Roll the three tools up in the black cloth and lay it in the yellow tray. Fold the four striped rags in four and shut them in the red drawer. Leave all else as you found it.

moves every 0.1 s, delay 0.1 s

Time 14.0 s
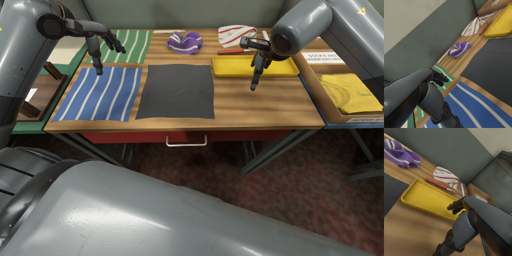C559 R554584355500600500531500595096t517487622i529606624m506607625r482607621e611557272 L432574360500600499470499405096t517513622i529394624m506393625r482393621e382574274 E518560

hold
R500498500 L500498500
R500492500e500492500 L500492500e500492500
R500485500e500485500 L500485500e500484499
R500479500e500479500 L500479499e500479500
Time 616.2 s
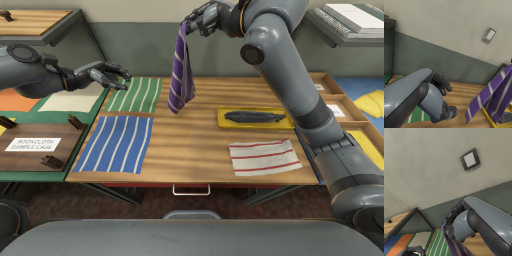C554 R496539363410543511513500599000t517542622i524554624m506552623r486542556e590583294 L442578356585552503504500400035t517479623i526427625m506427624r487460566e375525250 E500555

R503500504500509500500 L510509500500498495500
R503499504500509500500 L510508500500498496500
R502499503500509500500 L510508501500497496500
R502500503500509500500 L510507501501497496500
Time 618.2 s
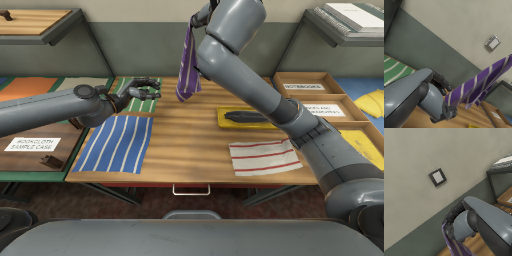C554 R502539372435542563569500572000t517543622i524554624m506552623r486542556e579580302 L466589358594527519520500402035t517479623i526427625m506427624r487460566e374542262 E500555

hold
hold
hold
hold
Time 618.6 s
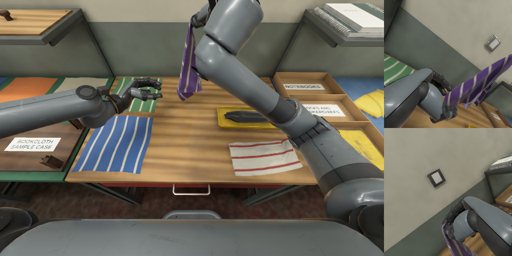C554 R502539373436542564571500571000t517543622i524554624m506552623r486542556e578580303 L467589358594526520521500402035t517479623i526427625m506427624r487460566e374543263 E500555

hold
hold
hold
hold
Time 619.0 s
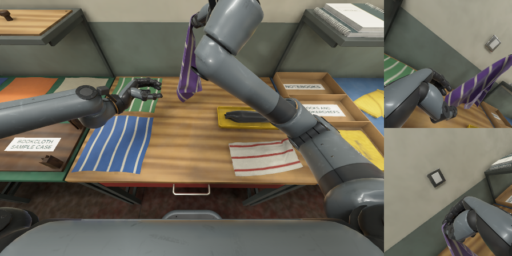C554 R502539373436542564571500571000t517543622i524554624m506552623r486542556e578580303 L467589358594526520521500402035t517479623i526427625m506427624r487460566e374543263 E500555

hold
hold
hold
hold
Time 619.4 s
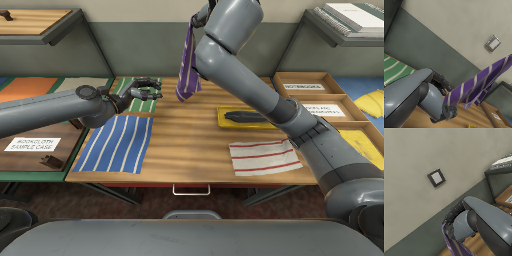C554 R502539373436542564571500571000t517543622i524554624m506552623r486542556e578580303 L467589358594526520521500402035t517479623i526427625m506427624r487460566e374543263 E500555

hold
hold
hold
hold
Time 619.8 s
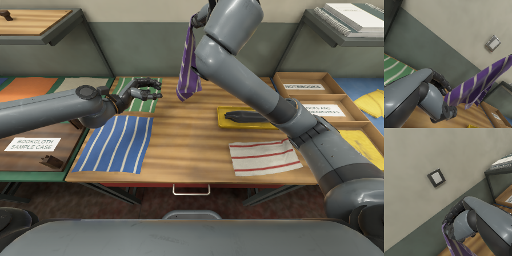C554 R502539373436542564571500571000t517543622i524554624m506552623r486542556e578580303 L467589358594526520521500402035t517479623i526427625m506427624r487460566e374543263 E500555

hold
hold
hold
hold
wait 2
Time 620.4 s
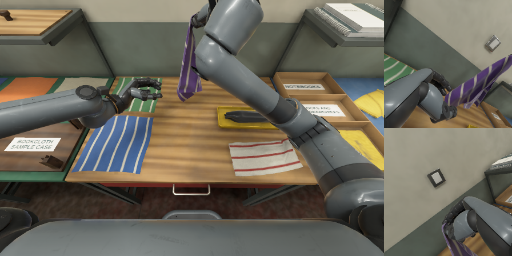C554 R502539373436542564571500571000t517543622i524554624m506552623r486542556e578580303 L467589358594526520521500402035t517479623i526427625m506427624r487460566e374543263 E500555

hold
hold
hold
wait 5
L505500500500499500500m500499500
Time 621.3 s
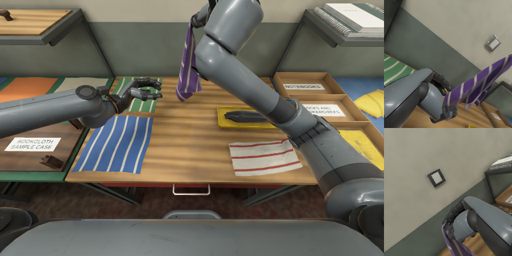C554 R502539373436542564571500571000t517543622i524554624m506552623r486542556e578580303 L467589358594526520521500402035t517479623i526427625m506427624r487460566e374543263 E500555

L509500500500498500500t500501500i500499500
L515500501500496500500e504495513
L519501502500495500500e508494521
L522501503500495500500e509496523
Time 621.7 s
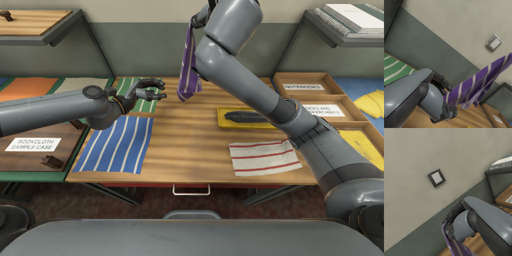C554 R502539373436542564571500571000t517543622i524554624m506552623r486542556e579580303 L472590358594526524525500403037t517480623i526427625m506427624r487460566e375543266 E500555

L523502503500496500500e511496525
L523502505500496500500e515491530
L523502505500497500500t500499500i500501500e517489530
L521503506500497500500m500501500e520488530
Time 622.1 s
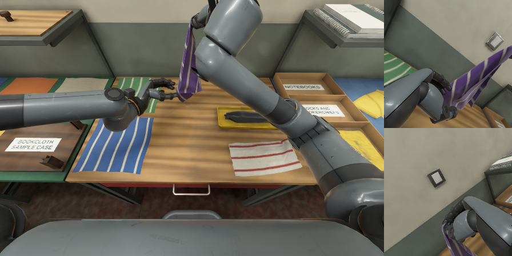C554 R502540373436542564571500571000t517543622i524554624m506552623r486542556e579580303 L482591360592525530531500405037t517480623i526427625m506426624r487460566e380540277 E500555

L519503507500497500500m500500501e521488528
R500499500 L515501506t500496500i500503500m500502500e518490522
L510501503500499501500t500499500i500501500m500501500e511493513
L505500501e505496506
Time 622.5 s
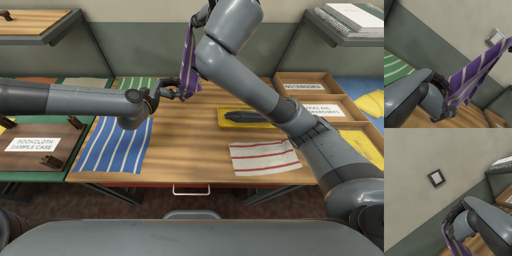C554 R502539373436542564571500571000t517543622i524554624m506552623r486542556e578580303 L489591363591526533534500406033t517477623i526429625m506428625r487460566e388535289 E500555

Le502499502
hold
hold
hold
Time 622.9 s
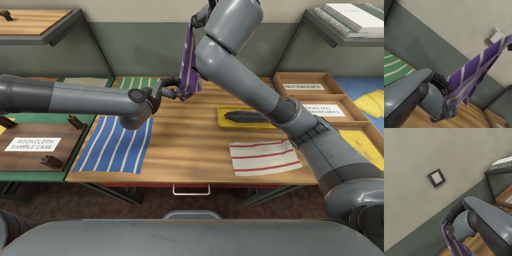C554 R502539373436542564571500571000t517543622i524554624m506552623r486542556e578580303 L490591363591526533534500406034t517478623i526428625m506428625r487460566e389534290 E500555

L500500500
Li500502500m500501500
Lt500499500
Lt501494499i500504499m500504499r500500499
L500500500t500498500i500501500m500502500r500500501
Lt500496499i500503499m500503499r500499500
Lt500492499i500505499m500504499r500500498
Lt500501500i500499500m500500501r500501500
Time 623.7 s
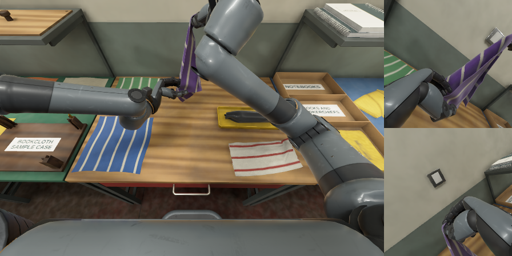C554 R502539373436542564571500571000t517543622i524554624m506552623r486542556e578580303 L490592363591526533534500406027t517475623i525432624m506431624r487460567e389534290 E500555

Lt500497500i500502500m500502500r500500499
Lt500502501i500499501m500501501r500500501
Lt500496500i500502500m500503499r500499500
Lt500502500i500499500m500499500r500500501
Lt500496499i500502499m500502499
Lt500500501i500502501m500502501
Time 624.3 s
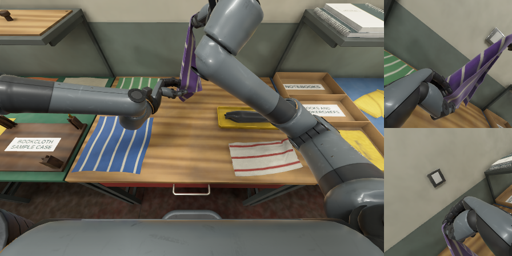C554 R502539373436542564571500571000t517543622i524554624m506552623r486542556e578580303 L490592363591526533534500406021t517471623i525434624m506434624r487460566e389534290 E500555

L500500501t500497500i500501500m500502500
Lt501490498i500505499m500505499r500500497
Lt500501500i500501500m500501500r500500501
Li500499501r500500501
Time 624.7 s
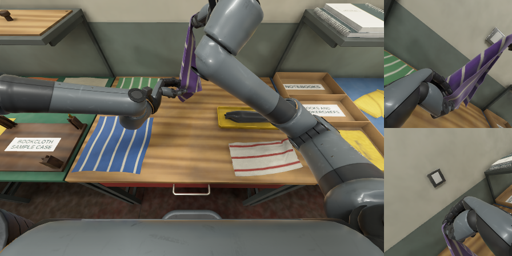C554 R502539373436542564571500571000t517543622i524554624m506552623r486542556e578580303 L490592364591526533534500406010t517464622i525438624m506438624r487460565e389534291 E500555

Lt499505502
Lt500496499i500502499m500502499r500500499
Lt500498500i500503500m500502500r500500501
Lt500495499i500503499m500502499r500500499
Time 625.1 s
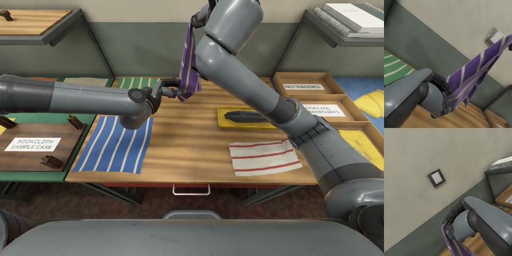C554 R502539373436542564571500571000t517543622i524554624m506552623r486542556e578580303 L490592364591526533534500406013t517467623i525438624m506438624r487460566e389534291 E500555

Lt501490497i500506498m500504498r500500498
Lt500499500i500501500m500501500r500499500
Lt500498499i500502500m500502500r500500499
Lt499504502i500500501m500501502r500500502
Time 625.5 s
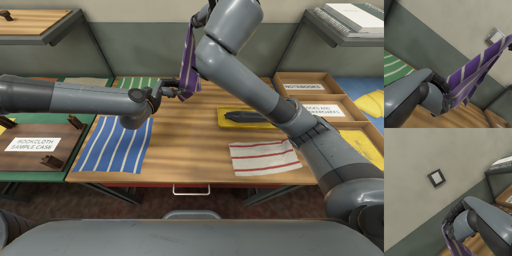C554 R502539373436542564571500571000t517543622i524554624m506552623r486542556e578580303 L490592364591526533534500406004t517462622i525441624m506441623r487459566e389534291 E500555

Lt500498500m500501500r500501500
Lt500503502m500500501r500500501
Lt500498499i500502499m500502499
Lt501491497i500505498m500505498r500500498
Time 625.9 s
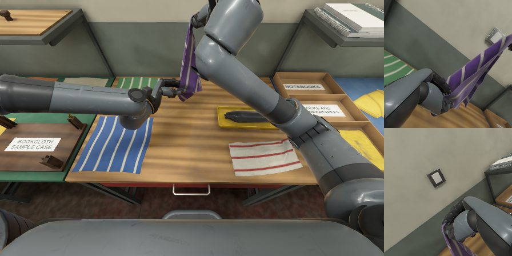C554 R502539373436542564571500571000t517543622i524554624m506552623r486542556e578580303 L490592364591526533534500406005t517463623i525442624m506442624r487460566e389534291 E500555

Lt500497501i500503501m500504501r500500501
Lm500502501r500500501
Lt500505501i500503501m500504501
Li499506500m500505500
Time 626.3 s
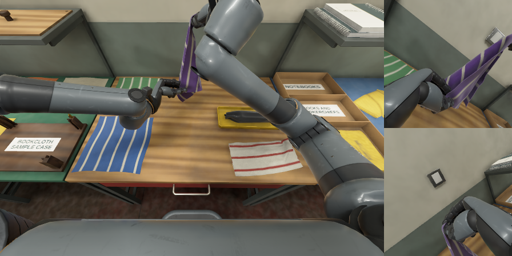C554 R502539373436542564571500571000t517543622i524554624m506552623r486542556e578580303 L490592364591526533534500406000t517461624i524445625m506446625r487460567e389534290 E500555

Li499507499m500505500
Lt500497499i500502499m500501499
Lt501488497i500504498m500503498r500500498
Lt502481494i499507496m500506496r500500497
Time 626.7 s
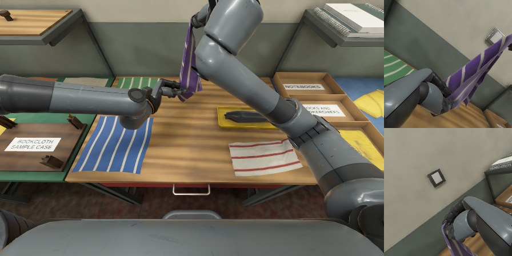C554 R502539373436542564571500571000t517543622i524554624m506552623r486542556e578580303 L490592364591526533534500406000t517465624i524450625m506450624r487460567e389534291 E500555

Lt502478492i499508496m500508495r500500497
Lt502478492i499509496m500508496r500500497
Lr500500497
Lr500500497
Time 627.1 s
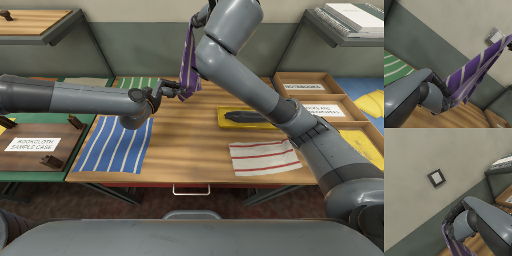C554 R502539373436542564571500571000t517543622i524554624m506552623r486542556e578580303 L490592364591526533534500406000t517463624i524451624m506452623r487460563e389534290 E500555

Lt502478492r500500497
Lr500500497
hold
Li499510496m500508496r500499498
hold
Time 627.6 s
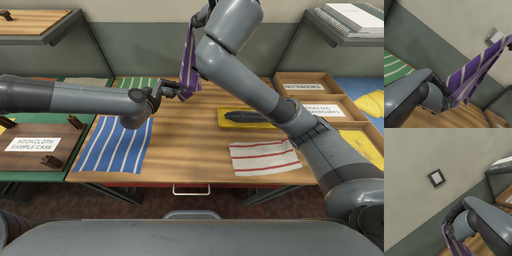C554 R502539373436542564571500571000t517543622i524554624m506552623r486542556e578580303 L490592364591526533534500406000t517462624i524451624m506452624r487459558e389534290 E500555

Lr500499499
Lr500499499
L498499500r500499499
R499500499500499500500 L495499499500501500500r500499499
R499501497499497499500 L491499498
R499501496499496498500 L487499496500502500500
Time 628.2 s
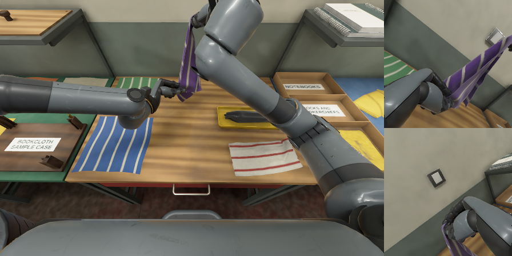C554 R502539372436542564570500571000t517543622i524554624m506552623r486542556e578580303 L489591364591526533534500406000t517462624i524451624m506452624r486458556e389534289 E500555

R498502495498495498500 L482497496500504500500
R498503494498493498500e507499497 L477496496500505500500
R498504494498492497500 L474495495500505499500
R498504494498492497500 L473494495500505499500
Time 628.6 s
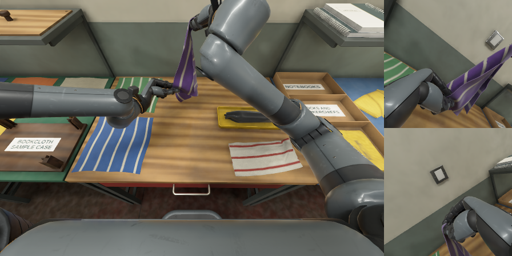C554 R501540370432546557564500577000t517543622i524554624m506552623r486542556e580580302 L481590362592526528529500404000t517462624i524451624m506452624r486457556e383533282 E500555

R498505494497492497500 L473494496500505500500
R497507495497491496500 L473493498500505501500
R497507495498491496500 L473492498499506503500
R498508495498492496500 L473491498499506505500
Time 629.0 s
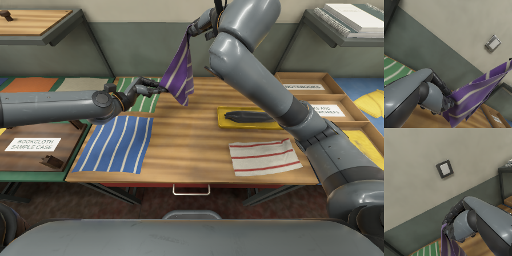C554 R500543367428552546554500584000t517543622i524554624m506552623r486542556e583581300 L469588360594526521522500402000t517462624i524451625m506452624r486457556e378532270 E500555

R498509495498492496500 L475489498499505506500
R498509496498491496500 L477488499499505508500
R499507497498492497500 L484488500499505509500
R500505499499493497500 L493489501499504508500e498500491
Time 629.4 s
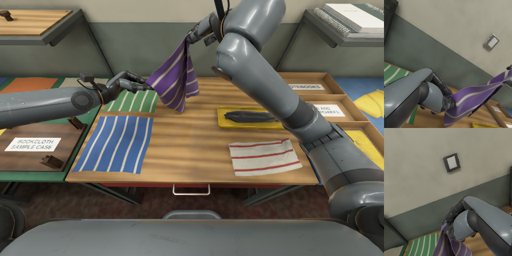C554 R499548365426558534541500591000t517543622i524554624m506552623r486542556e586582298 L457583359592537512513500401000t517462624i524451625m506452624r486457556e374530258 E500555

R502504500499493497500e508497496 L498488501500504508500t503478492e497505494
R505503501499494497500 L500487501500504509500e498506496
R507502501499494497500 L500486502499504510500
R509503500499494497500 L501484503499504510500
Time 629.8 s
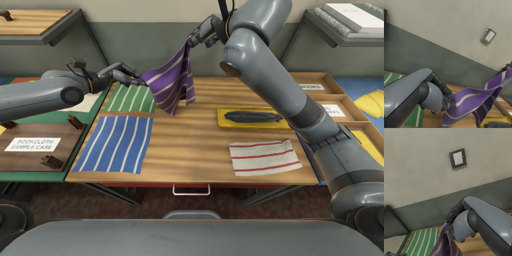C554 R499549365425561526533500594000t517543622i524554624m506552623r486542556e588581297 L456579359588548507507500400000t517462624i524450625m506452624r486457556e374532256 E500555

R511502501499495498500 L502483504500504511500
R511502501499495498500 L502485503500503511500
R511502501500495498500 L501486503500502511500
R511503500500495497500 L501487503500502511500
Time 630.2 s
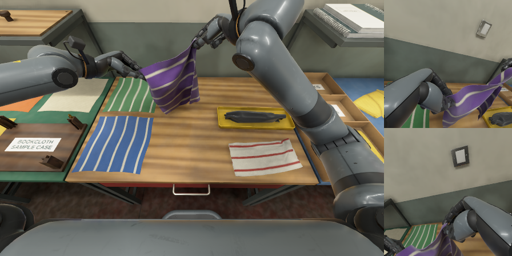C554 R504551365426564519525501597000t517543622i524554624m506552623r486542556e592580295 L456573360579561502502500400000t516462624i524450625m506452624r486457556e374531257 E500555

R511503500499495497500 L502488504500501511500
R511504501499495497500 L503489503500500511500
R510505501500494498500 L505490503500500512500
R510507501500494498500 L506490503500500512500
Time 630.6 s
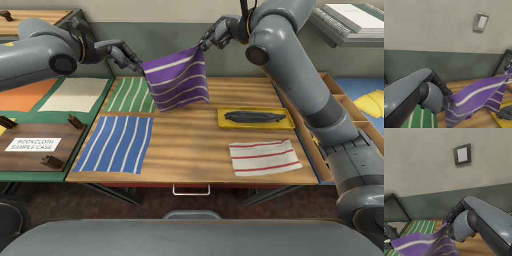C554 R509552365427567513517500598000t517543622i524554624m506552623r486542556e595580292 L456568362567574500501500400000t516461624i524450625m506452624r486457556e375530260 E500555

R511507501500495497500 L508491503500500511500
R511509501500495497500 L509491503500500511500
R510509502500495498500 L510492503500500511500
R510509502500495498500 L511493503500500511500
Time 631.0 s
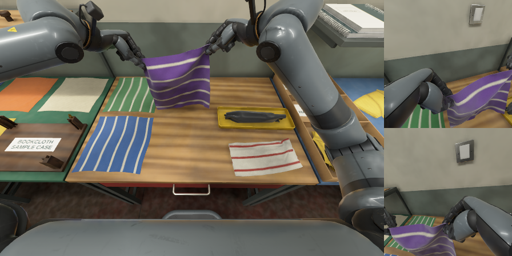C554 R513556365429570506509500600000t517543622i524554624m506552623r486542556e598580289 L459564363553584500500500400000t516461624i524450625m506452624r486457556e377532267 E500555

R509510501499496497500 L511494503500500511500
R508508501500497498500 L510495503500500509500
R507506501500497499500 L509497502500500507500
R505505501500498499500 L506498501500500505500
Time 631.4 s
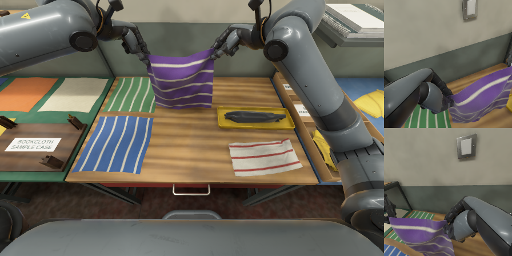C554 R517560365431572502503500600000t517543622i524554624m506552623r486542556e600581287 L463562365540592500501500400000t516461624i524450625m506452624r486457556e380533276 E500555

R503504500500498499500 L504498501500500504500
hold
R500500500 L501500500
hold
